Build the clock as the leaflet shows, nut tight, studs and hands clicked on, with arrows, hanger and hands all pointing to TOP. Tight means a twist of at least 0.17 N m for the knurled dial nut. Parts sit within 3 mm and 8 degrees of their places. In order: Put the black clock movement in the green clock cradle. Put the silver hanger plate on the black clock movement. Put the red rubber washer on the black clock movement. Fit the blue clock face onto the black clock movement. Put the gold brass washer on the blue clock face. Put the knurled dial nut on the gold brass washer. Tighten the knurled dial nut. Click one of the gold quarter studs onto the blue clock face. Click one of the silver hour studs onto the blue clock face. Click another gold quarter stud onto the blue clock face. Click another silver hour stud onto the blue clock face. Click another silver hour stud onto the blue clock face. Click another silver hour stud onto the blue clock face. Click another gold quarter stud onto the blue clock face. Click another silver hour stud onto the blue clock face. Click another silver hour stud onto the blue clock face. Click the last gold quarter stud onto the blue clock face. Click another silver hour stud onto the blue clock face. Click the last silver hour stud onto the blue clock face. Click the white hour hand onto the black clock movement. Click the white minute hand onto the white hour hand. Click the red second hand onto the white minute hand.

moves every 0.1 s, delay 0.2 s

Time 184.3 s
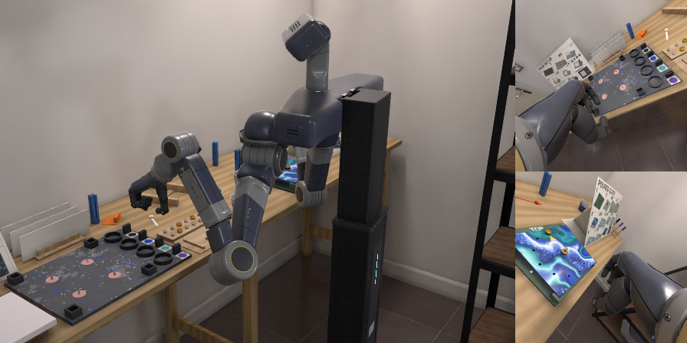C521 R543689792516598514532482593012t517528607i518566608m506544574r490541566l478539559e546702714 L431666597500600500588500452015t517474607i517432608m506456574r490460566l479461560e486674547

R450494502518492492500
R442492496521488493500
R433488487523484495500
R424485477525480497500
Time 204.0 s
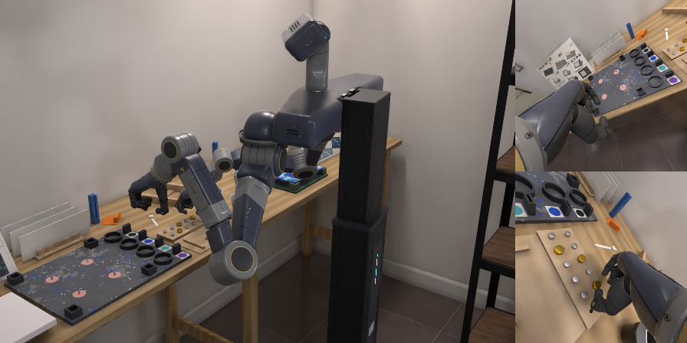C521 R442728723500600500400500510017t517524606i517569608m507543574r490540566l478539560e542687744 L431666597500600500588500452015t517474607i517432608m506456574r490460566l479461560e486674547

hold
hold
hold
Rt500505500i500495500
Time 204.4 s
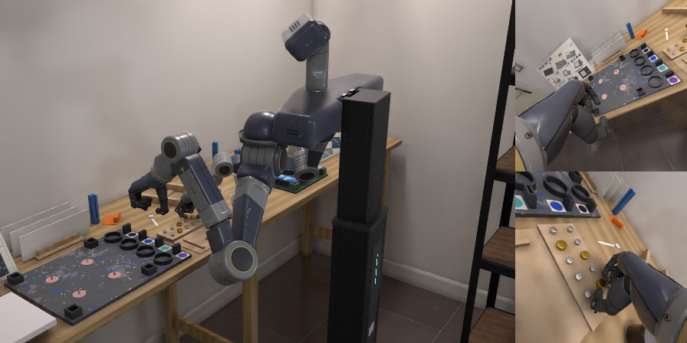C521 R442731723500600500400500510017t517524606i517569608m507543574r490540566l478539560e543688743 L431666597500600500588500452015t517474607i517432608m506456574r490460566l479461560e486674547

hold
Ri501495500
Ri501495500
Rt500501500i500495500
Rt500502500i500495500
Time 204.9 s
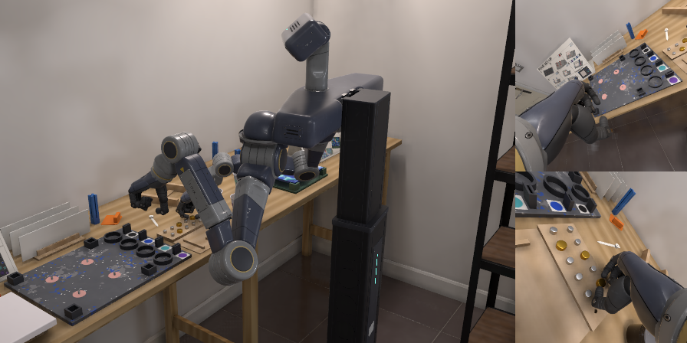C521 R442731723500600500400500510010t517529606i518564608m507543574r490540566l478539560e543688743 L431666597500600500588500452015t517474607i517432608m506456574r490460566l479461560e486674547

Rt500503500i500497500
Rt500501499i500498499l500500499
Rt501503498i501497497m500500498r500500498l501501498
Rt501505497i501494496m500500497r500500497l501501497
R501498500i501495497m500500497r500500497
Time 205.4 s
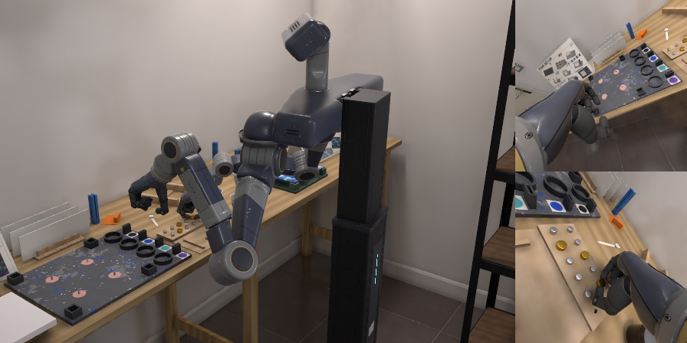C521 R442731723500600500400500510007t517530607i518560608m507543574r490540566l478539560e543688743 L431666597500600500588500452015t517474607i517432608m506456574r490460566l479461560e486674547

R501495500t500505498i501493497m500500497r500500497l501500497
R501487500500501500500t500504499i501493498m500500497r500500497
R501476500500503500500t500501499i501495498m500500497r500500497l500500498e494492508
R504463503500505500500i501496498m500500497r500501497l500500498e494489511
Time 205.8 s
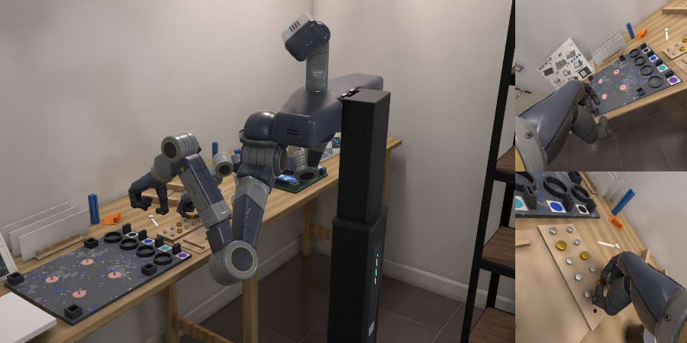C521 R442730723500600500400500510006t518532606i518561608m507543570r490540562l479540556e543688743 L431666597500600500588500452015t517474607i517432608m506456574r490460566l479461560e486674547

R509451510499508500500l500501499e495488512
R518452521499511500500m500501499l500501499e504490512
R529463534500512500500t499502499i500495498m500501499r500501499e519494511
R538478544500512500500t499503499i501494498m500501499l500501499e532500506
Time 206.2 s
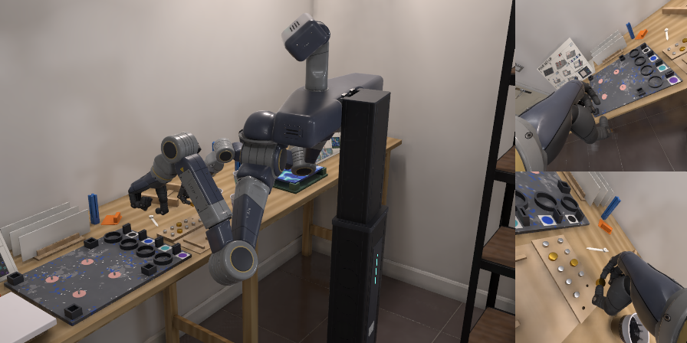C521 R443715724500600500402500518006t518531606i518561608m507544567r490541559l479540554e541684747 L431666597500600500588500452015t517474607i517432608m506456574r490460566l479461560e486674547

R541491549500512499500t499503498i501494497m500500498r500501499e539505500
R542498550500512499500t500504498i501493497m500500498r500501498l500501498e540506494
R542500549500512499500t500505497i501493496m500500498e540505492
R542501549500512500500e536503491
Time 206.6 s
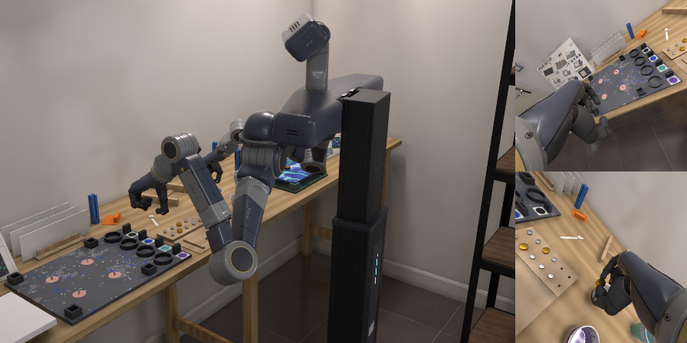C521 R458704742500600500407500536006t518531607i518560608m507545565r490542558l478541553e554683749 L431666597500600500588500452015t517474607i517432608m506456574r490460566l479461560e486674547

R542500549500512500500r499501499e532502490
R542500549500512499500t500504498e528500490
R541500548500512499500t500503498i501494497e524499492
R541500548501512500500t500501499i501496498e521498494
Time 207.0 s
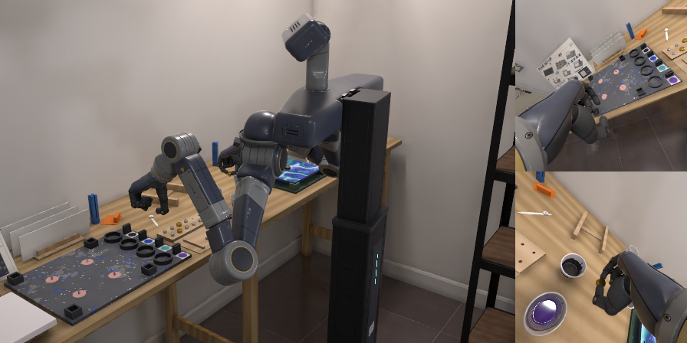C521 R477704764499600499415500552006t518532606i518561608m507545563r490542556l478542551e571685745 L431666597500600500588500452015t517474607i517432608m506456574r490460566l479461560e486674547

R541499549501512500500m500500502r500499502l501499501e519496496
R542499549500512500500t499501499l501499502e516494498
R542500549500512499500m500500502r500499502e513493500
R541500548500512500500t500502498i501495497e511492502
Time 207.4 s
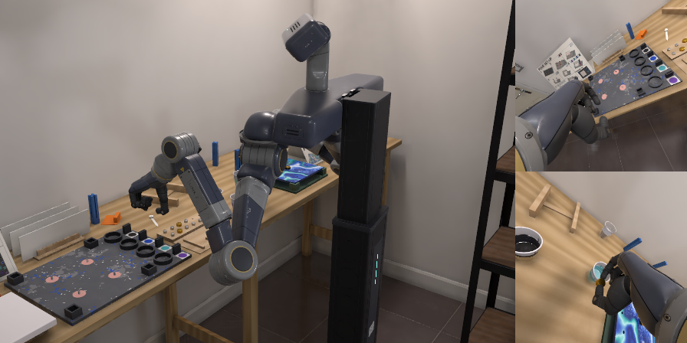C521 R495704786500600500426500567006t518532607i518561608m507545564r490543556l478542551e581685741 L431666597500600500588500452015t517474607i517432608m506456574r490460566l479461560e486674547

R541499548501512500500t500503498i501494497r500501500e510491504
R541499548501512500500m500500498r500501498l500501499e508490506
R541499548500512500500t500504498i501493497e506488509
R541499548500512500500i501492496l500501498e504486511
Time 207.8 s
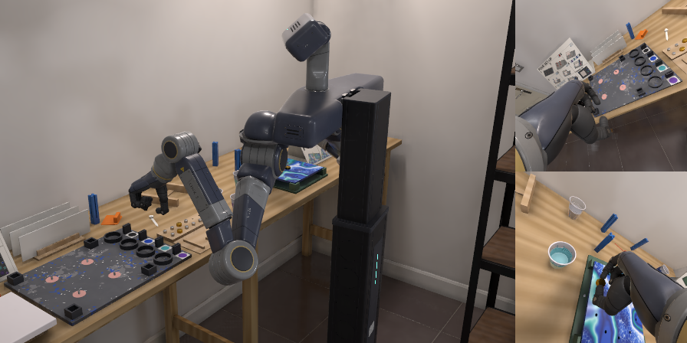C521 R513704808500600499440500580006t518531606i518560608m507545566r490542558l479541553e586681742 L431666597500600500588500452015t517474607i517432608m506456574r490460566l479461560e486674547

R541500548501512500500m500500499e502485512
R541502547501512499500t500505497r500501499e500485513
R540507546501512499500e496486514
R532517538501511500500e493492511
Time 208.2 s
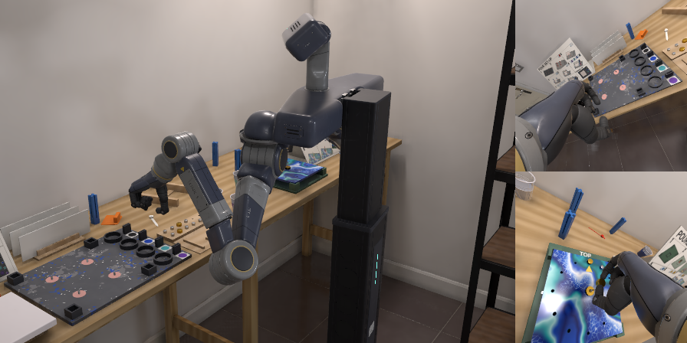C521 R531704830500600499455501589006t518532607i518560608m507545564r490543557l478542551e588675747 L431666597500600500588500452015t517474607i517432608m506456574r490460566l479461560e486674547

R521530525501509500500e492500505
R511533512501507500500
R503528503501505500500
R500518499
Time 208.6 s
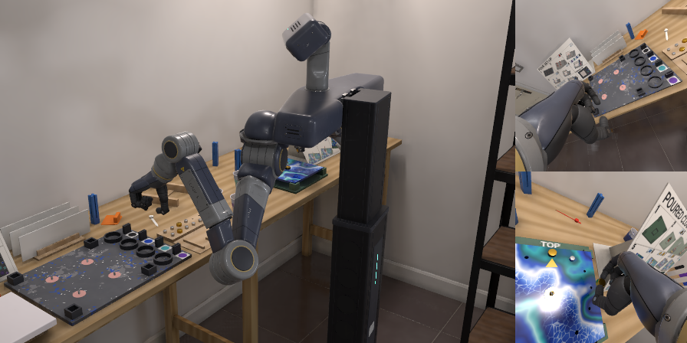C521 R545712847500600499470501596006t518532607i518560608m507545563r490543556l478542551e585671752 L431666597500600500588500452015t517474607i517432608m506456574r490460566l479461560e486674547

R499508498501501499500t499502498i501494497
Rt499501499i501496498m500500501r500499501l501499501
R500499499m500500502r500499502l501499502
Rr500499502
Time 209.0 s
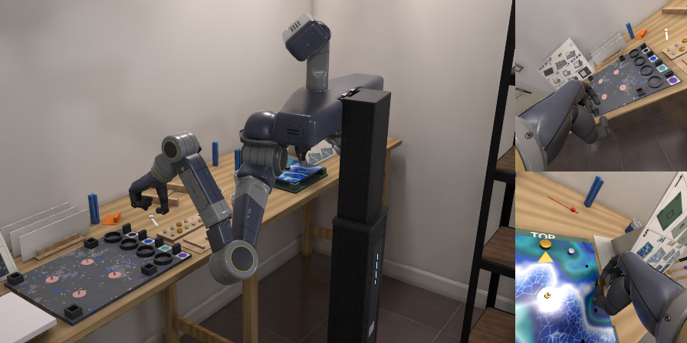C521 R546721848500600500475500597006t518532607i518560608m507545563r490543556l478542551e583674751 L431666597500600500588500452015t517474607i517432608m506456574r490460566l479461560e486674547

Rm500500502
hold
R499499498
Rr500500501l500500501
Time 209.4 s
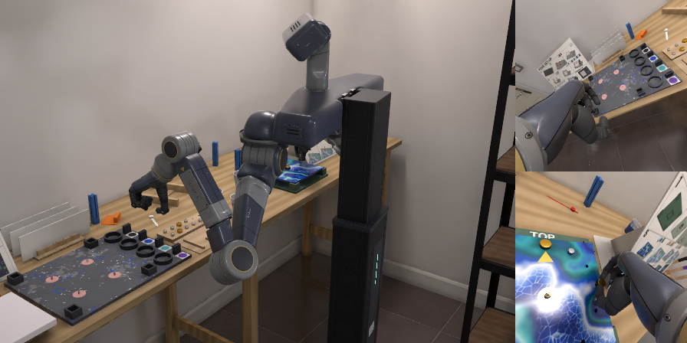C521 R546721848500600500475500597006t517531607i518560608m507545566r490542558l479541553e583674751 L431666597500600500588500452015t517474607i517432608m506456574r490460566l479461560e486674547

Ri501495497
R501499499
Rr500500499
Rm500500499l500500499
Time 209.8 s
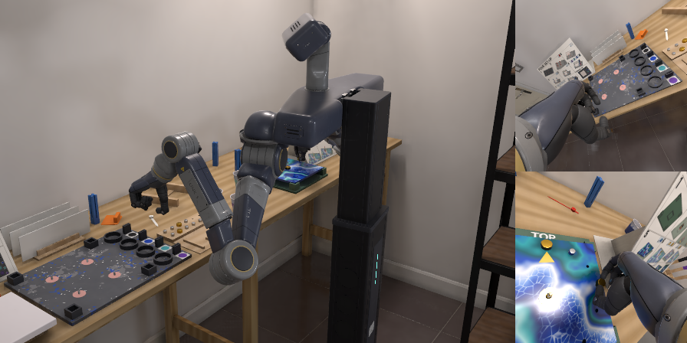C521 R546721847500600500475500597006t517531607i518560608m507545566r490542559l478541554e583674750 L431666597500600500588500452015t517474607i517432608m506456574r490460566l479461560e486674547

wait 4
R501501499500500501500
R502504499
R502504499
R501503499
